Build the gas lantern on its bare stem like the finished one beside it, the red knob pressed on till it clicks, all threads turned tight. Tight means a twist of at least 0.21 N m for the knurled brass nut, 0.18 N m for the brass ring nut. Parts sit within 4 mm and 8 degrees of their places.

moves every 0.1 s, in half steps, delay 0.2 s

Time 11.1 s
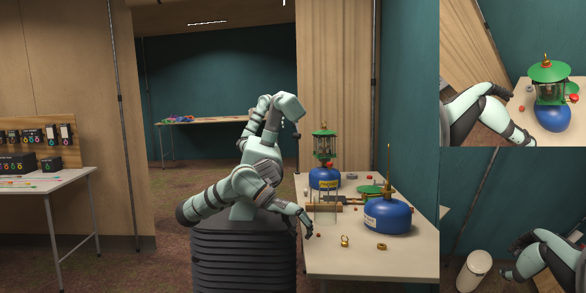C510 R545597459536593500566475429030t512518604i517560605m504560605e464598516 L594566748524591465418500442080t513507604i518415606m503414605e524587737

R493452500500498497500e466386511 L490450500e425388479
R496446498e472390505 L496446501e441388482
R500454497500500500500e480408499 L503454500e459406487
R504464499e485432493 L506462498e470422492
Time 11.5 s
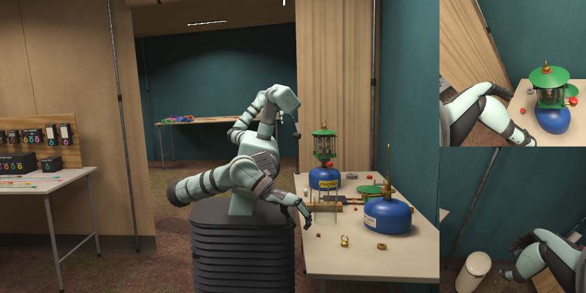C510 R543588460537593501566474430030t512518604i517560605m504560605e457574518 L593557748525590466418501442080t513507604i518415605m503414605e509563733

R506472501e489456488 L506474498e480442499
R504486499500500503500e493478490 L506486498501498502500e491468504
Le500490503
L502500499500500500500
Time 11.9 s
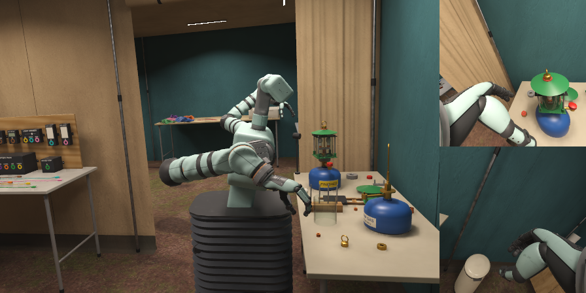C510 R544580460537593500566474430030t512518604i517560605m504560605e454563516 L594550748525591466418501442080t513507604i518415605m503414605e504550733

hold
hold
L500496500
B498503496
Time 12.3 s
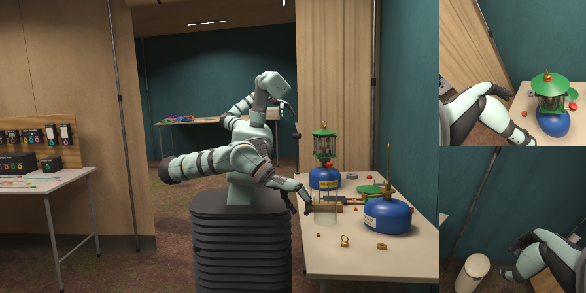C510 R544581460536593500567475430030t512518604i517560605m504560605e455563516 L594550748525591466419500442080t513507604i518415605m503414605e504550733

B493509486
B488516474
B484523464
B479530454
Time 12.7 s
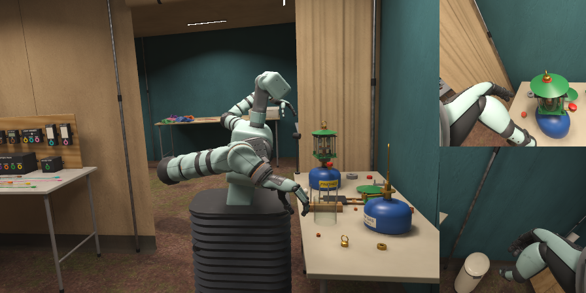C510 R539582460535594500565475428030t512518604i517560605m504560605e448563523 L597550747524591466417501444080t513507604i518415605m503414605e507550737

R497494507 B475536445
B472541437
B471544431
B469547427
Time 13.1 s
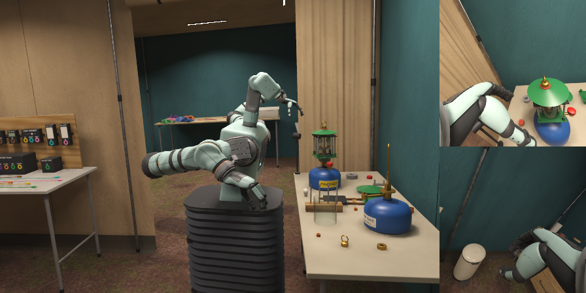C510 R508581475535593494553475419030t512518604i517560605m504560605e427563552 L609550750518591462409501458080t513507604i518415605m503414605e521550754

B468549425
B467550424
B468549425
B469547428
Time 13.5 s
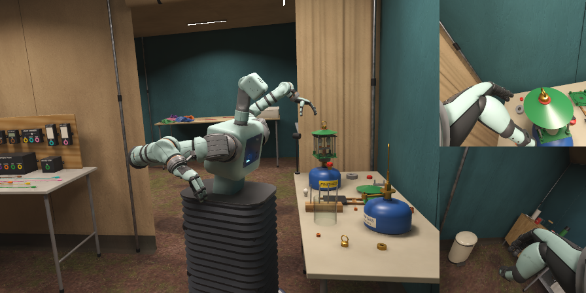C510 R468581504533593486533475409030t512518604i517560605m504560605e406563598 L629550749509591459402501479080t513507604i518415605m503414605e544550773

B471544433
B473540439
B476534447
B480528456
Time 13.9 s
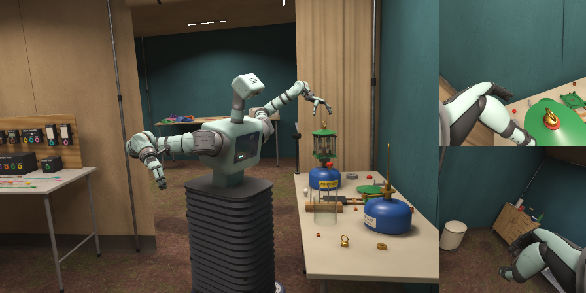C510 R437580540529593479513474404030t512518604i517560605m504560605e397563643 L647550745500591458400500501080t513507604i518415605m503414605e568550785

B485522466
B490515477
B495507488
hold
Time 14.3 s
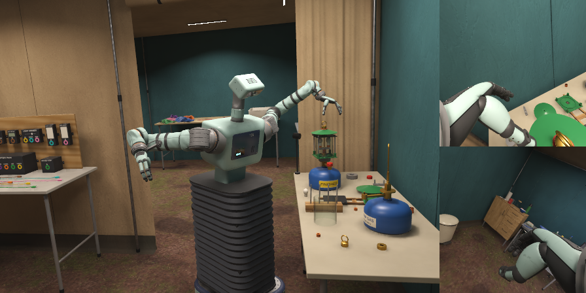C510 R423580564526593475501474403030t512518604i517560605m504560605e396563667 L657550740495591458401500513080t513507604i518415605m503414605e582550790

hold
hold
hold
hold
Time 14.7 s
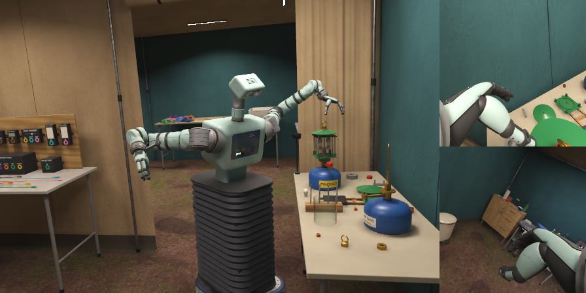C510 R422581565526593476499475403030t512518604i517560605m504560605e396563668 L658550738494591458401501515080t513507604i518415605m503414605e583550790

hold
hold
hold
L515508504499498498500e513522498
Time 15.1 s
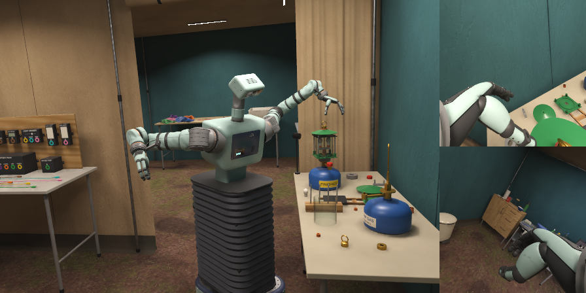C510 R422581566526593475499475403030t512518604i517560605m504560605e396563668 L658550739494591458401500515080t513507604i518415605m503414605e582550790

L534520513497498495500e528546495
L552532522494496492500e539570490
L564544526494494492500e545576484
L573558525494492492500e536570482
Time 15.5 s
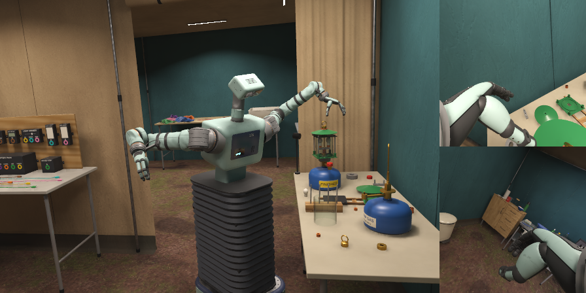C510 R422581565526593476499475403030t512518604i517560605m504560605e396563668 L663554741497590456401503513080t513507604i518415605m503414605e588560789

L573570520493490490500
L564580511494490492500
L557588504495492493500
L547594508497492495500
